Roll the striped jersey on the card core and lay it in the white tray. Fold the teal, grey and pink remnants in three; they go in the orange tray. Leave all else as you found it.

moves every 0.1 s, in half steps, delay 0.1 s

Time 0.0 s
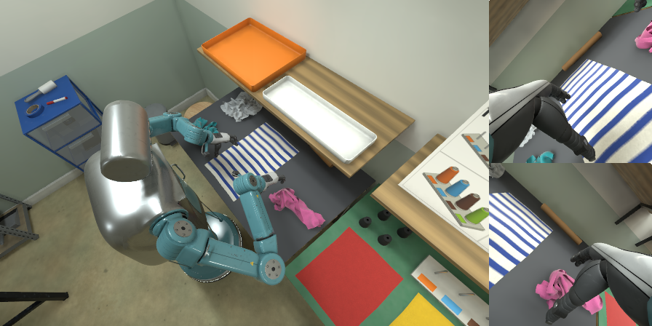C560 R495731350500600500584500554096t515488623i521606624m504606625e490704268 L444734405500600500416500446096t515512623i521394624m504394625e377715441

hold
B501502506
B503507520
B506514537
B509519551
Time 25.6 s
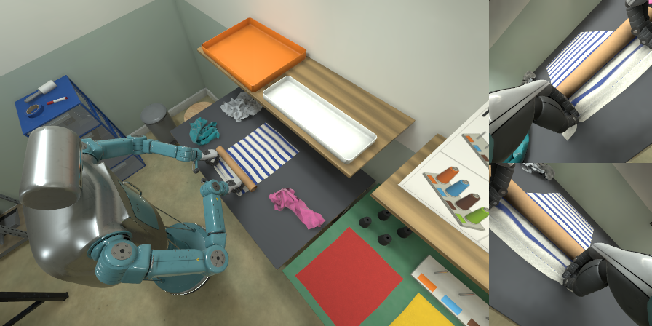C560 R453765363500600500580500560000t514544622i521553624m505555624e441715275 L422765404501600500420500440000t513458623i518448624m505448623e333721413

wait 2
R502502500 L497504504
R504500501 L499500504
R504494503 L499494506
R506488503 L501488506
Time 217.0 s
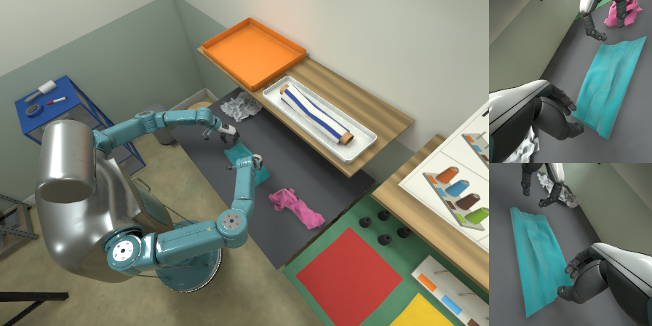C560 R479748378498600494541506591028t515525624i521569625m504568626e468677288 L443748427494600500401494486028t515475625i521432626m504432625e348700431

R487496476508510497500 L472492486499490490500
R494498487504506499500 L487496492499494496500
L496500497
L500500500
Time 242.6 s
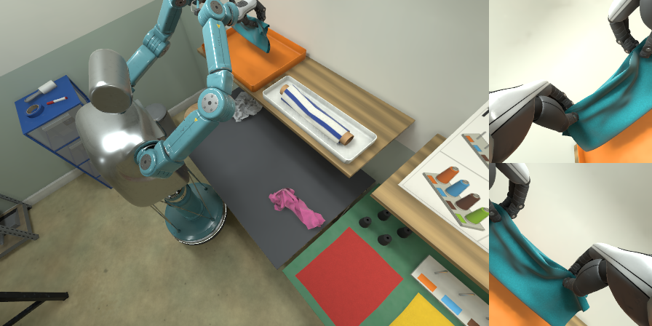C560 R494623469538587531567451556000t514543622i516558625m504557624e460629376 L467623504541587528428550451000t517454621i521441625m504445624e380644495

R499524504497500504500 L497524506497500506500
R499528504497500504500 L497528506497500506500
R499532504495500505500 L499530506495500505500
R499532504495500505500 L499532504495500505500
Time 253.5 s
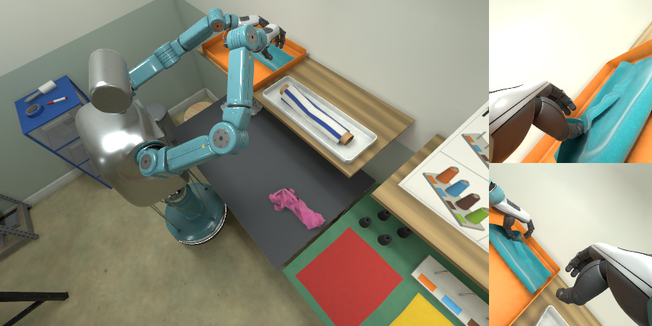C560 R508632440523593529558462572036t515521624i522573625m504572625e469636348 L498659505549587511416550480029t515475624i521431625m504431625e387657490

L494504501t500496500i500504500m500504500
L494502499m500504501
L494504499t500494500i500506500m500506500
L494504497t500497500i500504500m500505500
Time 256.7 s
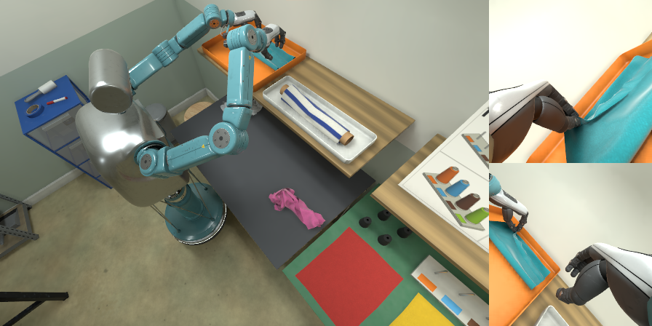C560 R508632440523593529558462572036t515521624i522573625m504572625e469636348 L494656513547587517418550471000t514463625i518450625m504452626e385655492

L500498518500492500500
L500498516500492500500
L500500514
L501500510500496500500
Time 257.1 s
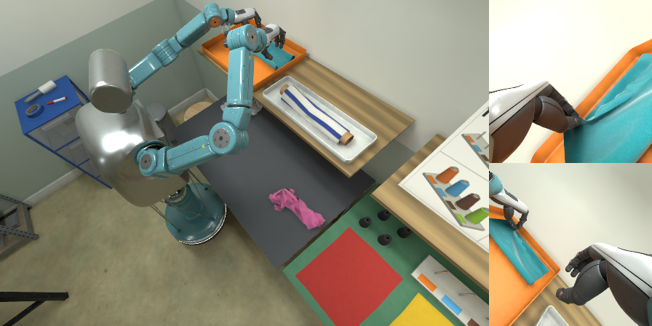C560 R508632440523593529558462572036t515521624i522573625m504572625e469636348 L493655516546587519420550467000t514463625i518450625m504452626e386654491

hold
hold
hold
R496502512500498500500t500501500m500499500 L500502498
R493504523502496498500t500505500i500496500m500495500 L499504496500502500500
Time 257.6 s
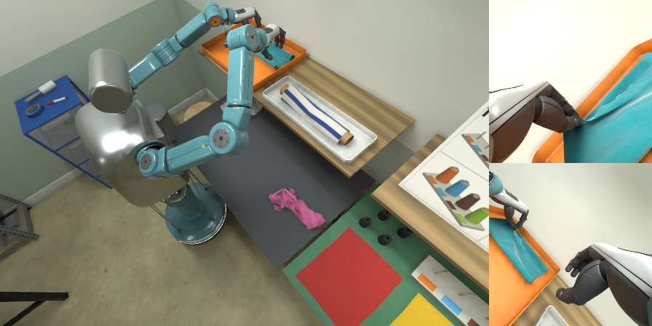C560 R508632440523593530558462572036t515521624i522573625m504572625e469636349 L494655516546587519420550466000t514463625i518450625m504452626e386654491

R487508539504494497500 L499506496500504500500
R485510550504494497500t500505500m500495500 L499506494500506500500
R482514558504492497500t500504500i500496500m500497500 L497506492500506498500
R484518562507492495500 L497508492500506498500
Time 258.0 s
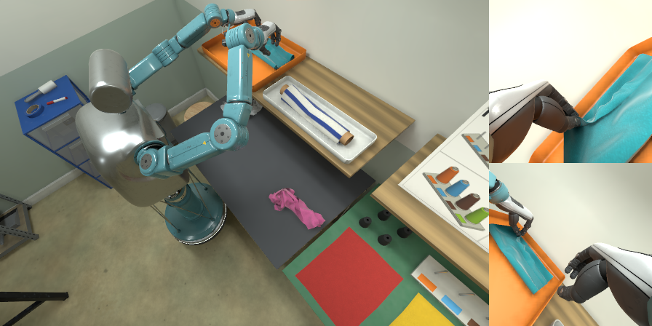C560 R505634450524591533554459574025t516527624i522568625m504566625e469637354 L493657515547587518419550469000t514463625i518450625m504452626e385656493

R483520564507490495500t500507498i499496499m500497499 L499508490500506500500e493502509
R485522565507490495500t499500500i500499500m500499500 L500508488500506500500
R488526563504492497500t500505499i500497500m500498500e497506538 L499506490500506500500
R490528563504494497500t501512496i500492498m500496498 L499508492500506500500
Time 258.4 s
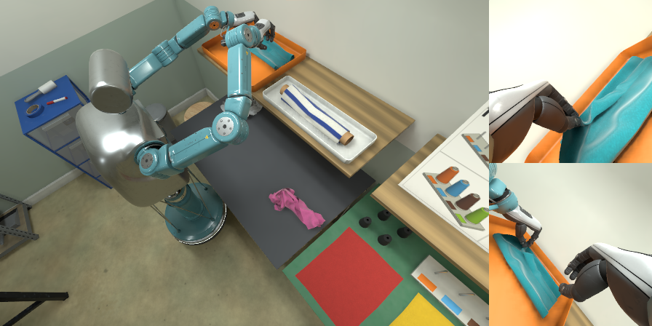C560 R501639464524589539547454575019t515530624i521565625m504565625e469639362 L493658513548586516418550473000t514463625i518450625m504452626e383657494

R491532563504494497500t500500501i500501500m501500500 L499506490500506500500
R494536560504494499500t499494502i500503501m500502501 L499508490500506500500
R495534556504496499500 L499506492500506500500
R495532550504496499500 L499504494
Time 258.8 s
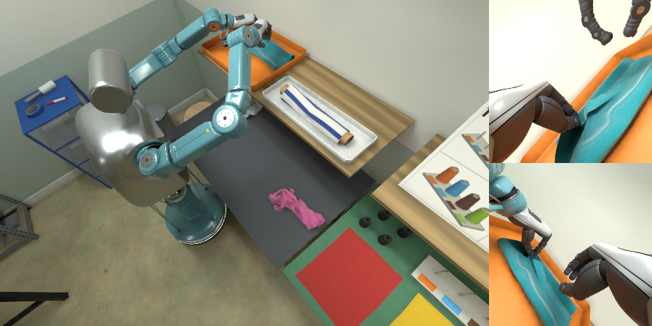C560 R499646477524588542544452576020t515530625i521565625m504565625e468642371 L493660511548586514417551476000t514463625i518450625m504452626e383659495

R497526538502496498500 L499504496500504500500
R501520526502498498500 L501504496
R500510514
hold
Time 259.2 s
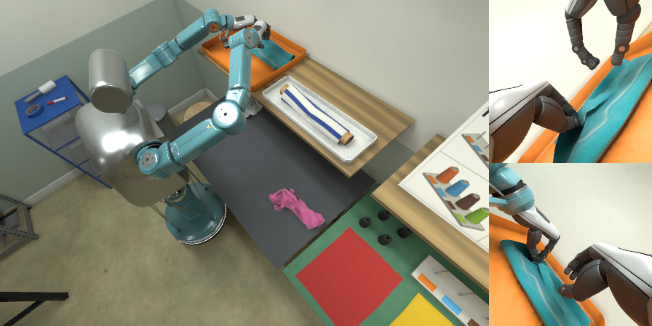C560 R499650483524587544542450576022t515528625i521566625m504565626e467645376 L493660510549586513417551478000t514463625i518450625m504452626e383659496

hold
R500500500
hold
R500500502t501496500i500504500m500505500
R497500506t501493500i500507500m500507500
R496502512i500506500
R496504516500502500500
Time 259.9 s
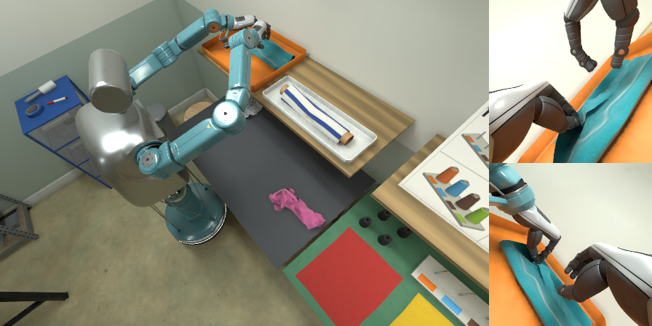C560 R499650484524587544542450576031t515524625i521570625m504570626e467645377 L493660510549586513417551478000t514463625i518450625m504452626e383659496

R495504520498504500500
R495506522498506500500
R495506522500506500500
R495508520500504500500
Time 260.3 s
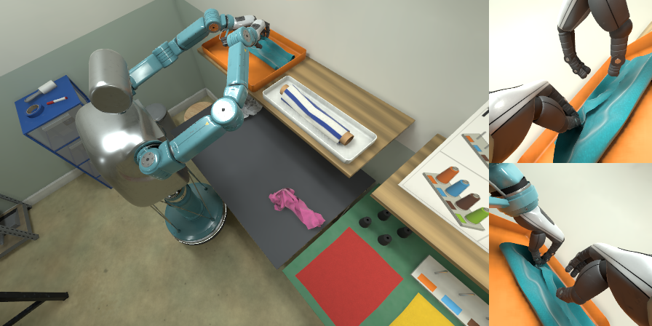C560 R498651488525587542544451575035t515522625i521572625m504572626e464645382 L493660510549586513417551478000t514463625i518450625m504452626e383659496

R496510518500504500500
R496512518500504500500
R498512518500504500500
R498512518498506500500
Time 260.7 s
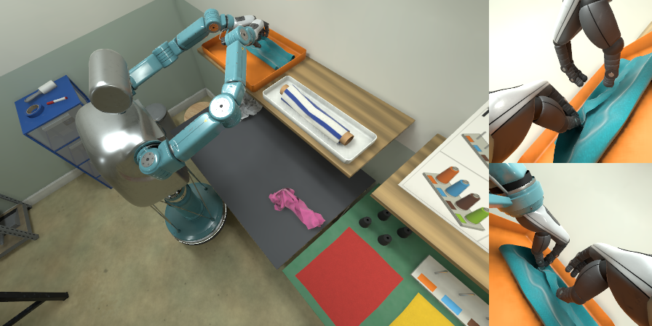C560 R497653492526587542547451574035t515522625i521572625m504572626e462645386 L493660510549586513417551478000t514463625i518450625m504452626e383659496

R498514516
R498518514
R500520512498502502500
R500520512e492502513
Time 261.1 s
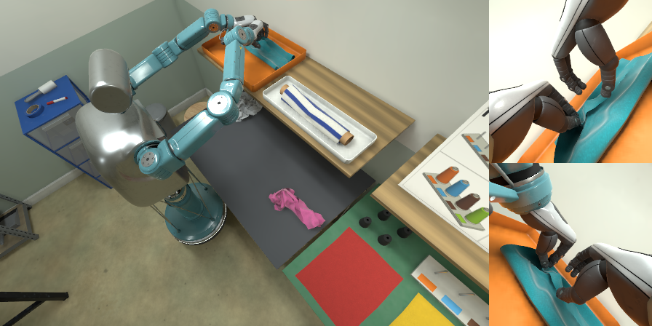C560 R496657495527588540548452573035t515522625i521572625m504572626e460646389 L493660510549586513417551478000t514463625i518450625m504452626e383659496

R502516512500502500500e493498509
R507508509e494500511
R513502510
R516500514
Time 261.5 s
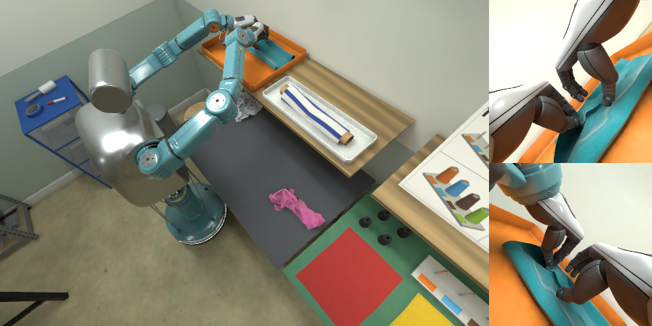C560 R497659497527588539550452573035t515522625i521572625m504572626e459647392 L493660510549586513417551478000t514463625i518450625m504452626e383659496

R518498515502500498500
R518496513
R519496511
R519494511502500498500
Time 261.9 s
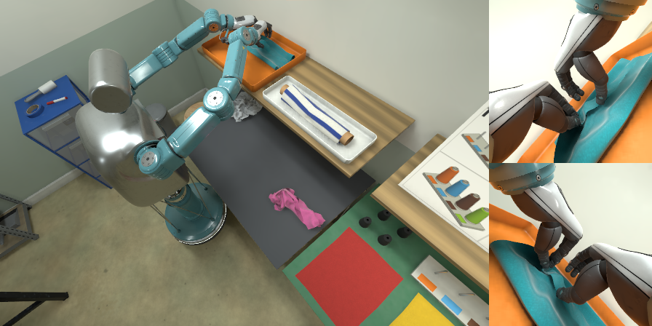C560 R501659500528587540549451572035t515522625i521572625m504572626e455647397 L493660510549586513417551478000t514463625i518450625m504452626e383659496

R517492512
R515492510
R513492508
R509494505502502498500
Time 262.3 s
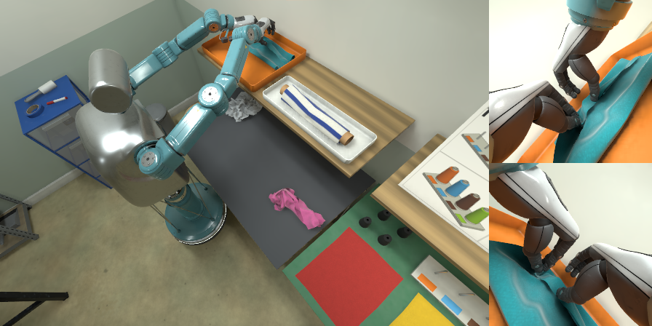C560 R505657503528587541549451572035t515522625i521572625m504572626e448646404 L493660510549586513417551478000t514463625i518450625m504452626e383659496

R506496503
hold
hold
hold
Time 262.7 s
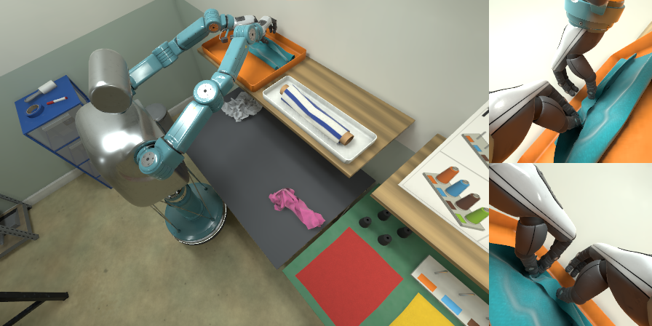C560 R506657503529586541549450571035t515522625i521572625m504572626e446646405 L493660510549586513417551478000t514463625i518450625m504452626e383659496

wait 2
R500502500500498500500t500504500i500497500m500497500
Rt500506500i500495500m500494500 L502498502
R502502500502498498500i500495500 L501498504500498502500
R504500501504498497500t500506499i500497499m500498499 L501498506
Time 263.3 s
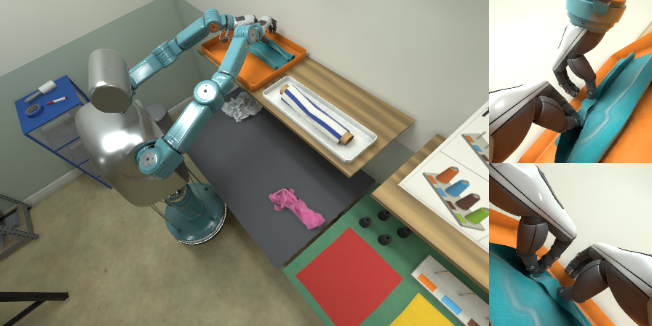C560 R506657503529586542548449571026t516526625i521568625m504567626e447647404 L493660510548587514416550477000t514463625i518450625m504452626e383659495

R506502499506496497500t500501500i500498500m500499500 L503498506500496500500
R504504499506496497500 L503496506
R504504497504496497500 L503496506500496500500
R502502498504496499500 L503496506
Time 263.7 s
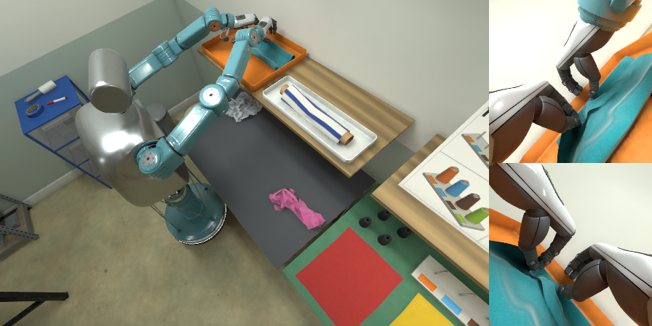C560 R507657503530583546545445570023t515528625i521566625m504566626e452649400 L494659512548587515417550475000t514463625i518450625m504452626e384658494

R502502500504496499500 L503498506498498500500
R504502499504496497500 L501498506498498500500
R502502498504496497500 L501498504500498500500
L501498504
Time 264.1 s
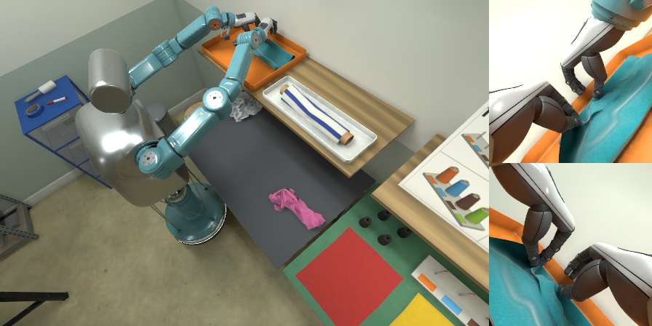C560 R507657503530581550542442570023t515528625i521566625m504566626e455650398 L494659513548587515417550474000t514463625i518450625m504452626e384657493

L502500502500498500500
hold
hold
R502500500
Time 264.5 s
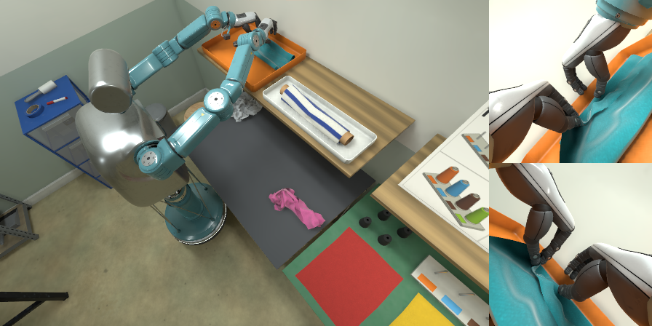C560 R507657503530581550542441570023t515528625i521566625m504566626e455650397 L494659514547587515418550473000t514463625i518450625m504452626e385657493

hold
R500500500
hold
R501496496
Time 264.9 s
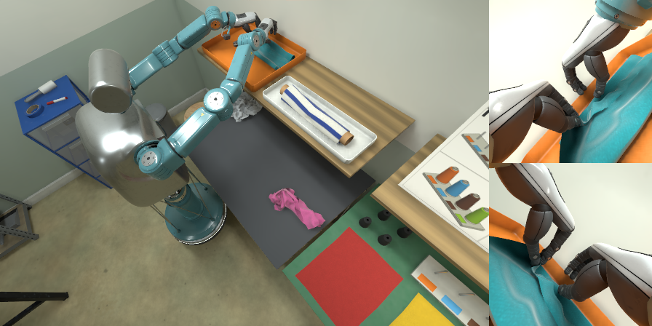C560 R507657503530581550541441570023t515528625i521566625m504566626e455650398 L494659513547587515418550473000t514463625i518450625m504452626e385657493

R501486492498504502500
R502478486496506503500
R501476480493508505500
R506480471493510505500
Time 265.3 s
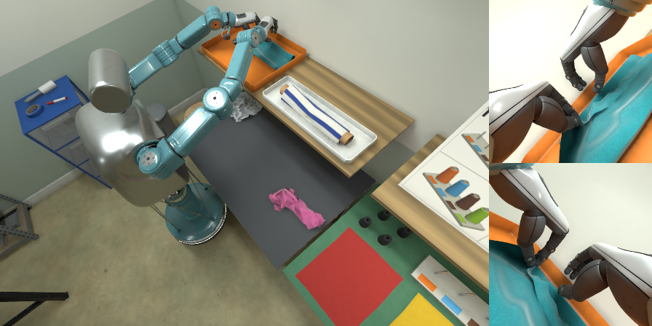C560 R508654500530583547545444570023t515528625i521566625m504566626e455648397 L494659513547587515418550473000t514463625i518450625m504452626e385657493

R509490463496512503500
R514498455496512503500 L500500500
R519502452496512503500
R521502450496514503500e523490461
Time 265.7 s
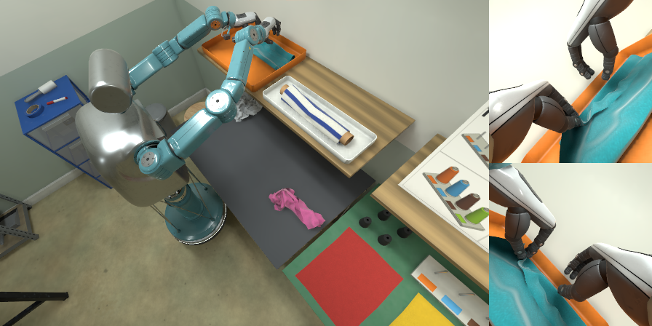C560 R511653491532585541553448567023t515528625i521566625m504566626e460646389 L494659513547587515418550473000t514463625i518450625m504452626e385657493

R521502450495514505500e519486462
R521502450495512505500
R523502451496512503500
R522508457496512503500
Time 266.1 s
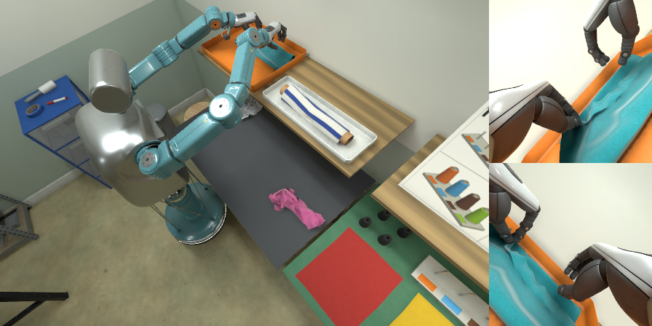C560 R516653480533587535561452563023t515528625i521566625m504566626e464644381 L494659513547587515418550473000t514463625i518450625m504452626e385657493

R519514464496510503500
R514518472497508504500
R511516477498506502500
R506512487498504502500
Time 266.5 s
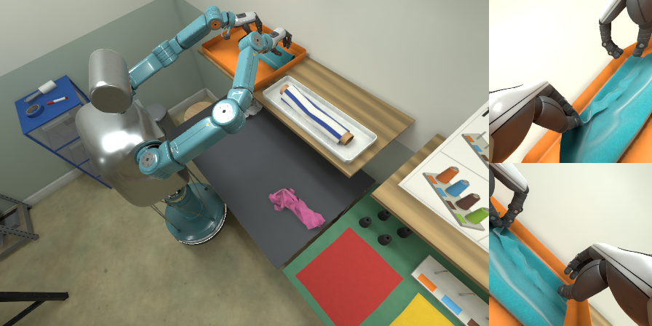C560 R519656474534589531565454560023t515528625i521566625m504566626e467645376 L494659514547587515418550473000t514463625i518450625m504452626e385657493

hold
R500500500
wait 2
R500500500
hold
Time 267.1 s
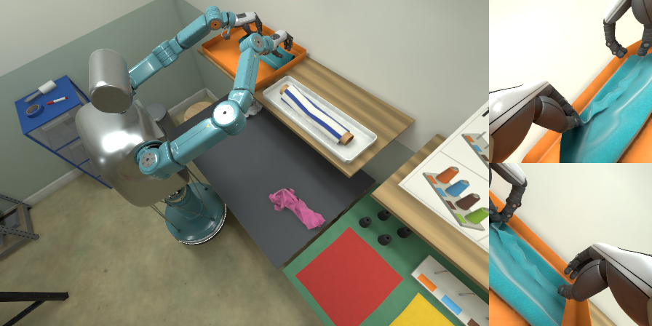C560 R519657473533589530566455560023t515528625i521566625m504566626e467645376 L494659514547587515418550473000t514463625i518450625m504452626e385657493

R502502498
R503504494
R503506492
R505506493500502498500
R505506495
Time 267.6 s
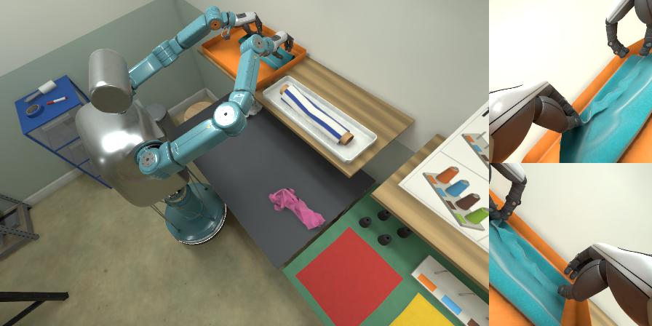C560 R520658472534589530566454560023t515528625i521566625m504566626e468646375 L494659513547587515418550473000t514463625i518450625m504452626e385657493

R503508496
R500508498
R500508498
R500508498
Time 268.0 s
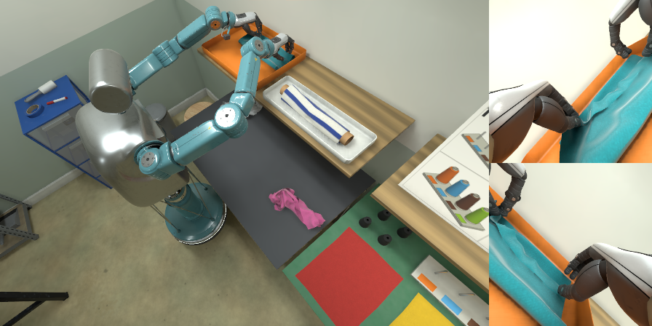C560 R521660471534589530566454559023t515528625i521566625m504566626e468647374 L494659513547587515418550473000t514463625i518450625m504452626e385657493

R500508498
R502508500
R502508500
hold
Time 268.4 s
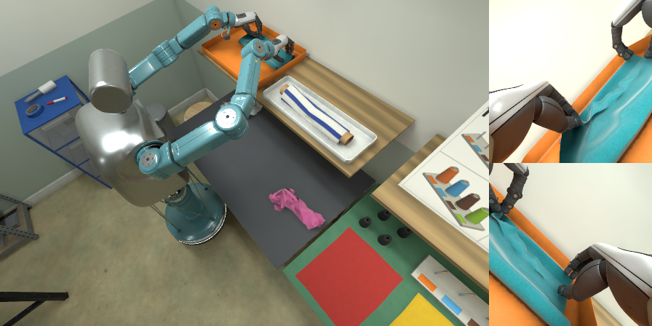C560 R521661471534589530566454559023t515528625i521566625m504566626e469648374 L494659513547587515418550473000t514463625i518450625m504452626e385657493

hold
Rt499499500
hold
Rt499498500
hold
L500498502
Rt500497500 L501496504
L501496506500498500500
L501496506
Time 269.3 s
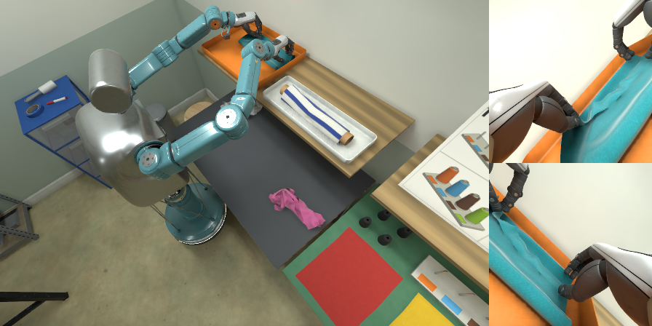C560 R521661471534589530566454559023t515528624i521566625m504566626e469648373 L494658514547587515418550473000t514463625i518450625m504452626e385656493

R500502500 L501494506502498498500
L501492508502496498500
L501494508
Rt499497501 L503494508500498498500
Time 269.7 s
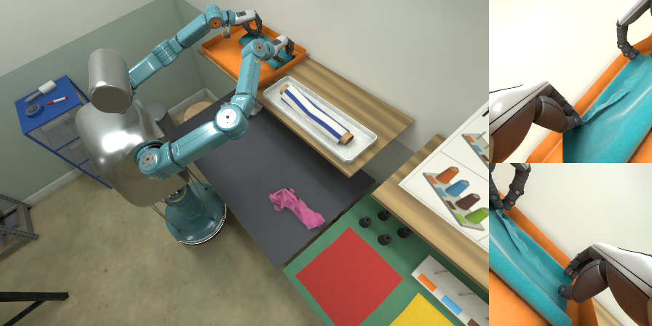C560 R521661471534589530566454559023t515528624i521566625m504566626e469648373 L494657516548586517419551471000t514463625i518450625m504452626e385655492

L503494508500498498500
L503494510500498498500
Rt499496501 L503494508500498498500
L503496508
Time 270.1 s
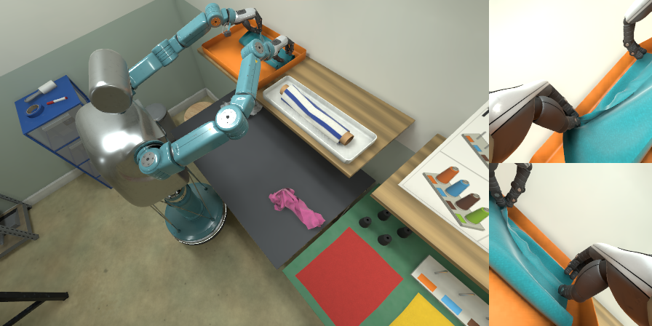C560 R521661471534589530566454559023t515528624i521566625m504566626e469648373 L495656518549586518420552471000t514463625i518450625m504452626e386654491

L503496506500498498500
L501496506
L501498504502498500500
L501498504
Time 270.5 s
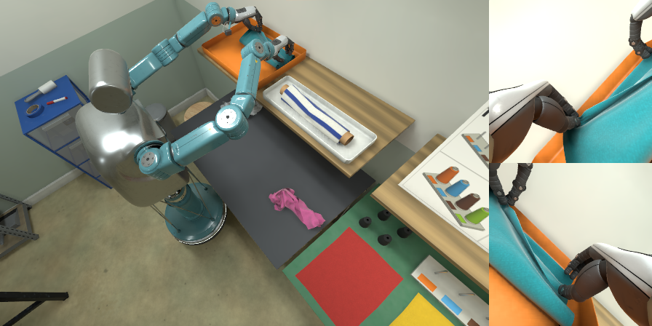C560 R521661471534589530566454559023t515528624i521566625m504566626e469648373 L495655519549585518421553470000t514463625i518450625m504452626e386653490

hold
hold
Rt499495501
hold
hold
Rt499495500
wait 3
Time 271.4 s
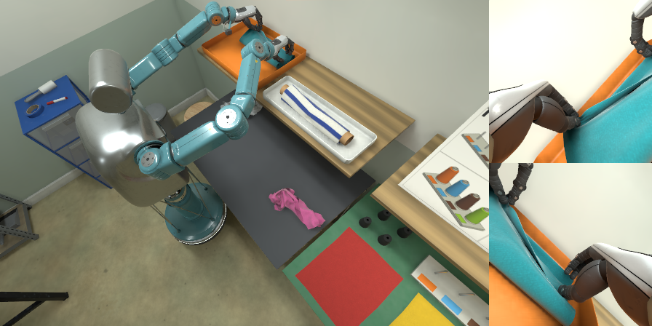C560 R521661471534589530566454559024t515527624i521566625m504566626e469648373 L495655519549585519420553470000t514463625i518450625m504452626e386653490

Rt500496501
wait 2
R502498500
R504494501
R504488503
R502482502500498502500
